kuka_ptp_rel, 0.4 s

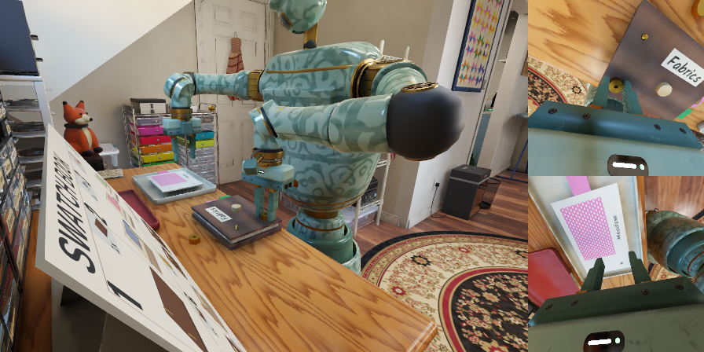R joints 107 65 -98 131 -124 103 -55, 401 -258 110, 0 1 -100, -100 0 0, 44. L joints 93 40 -97 133 106 -104 142, 367 134 48, 1 0 -100, 28 -96 0, 24. Torso joints 223. Base. Camera 714 567 317, -59 -75 -31, -79 61 2

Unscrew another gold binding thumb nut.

R: PTP_REL {A1 -0.01, A2 -0.05, A3 0.00, A4 0.01, A5 -0.02, A6 0.01, A7 0.05}
L: PTP_REL {A1 -3.25, A2 0.32, A3 3.39, A4 0.26, A5 0.51, A6 -3.33, A7 -34.12}
L: GRIP(38.5)
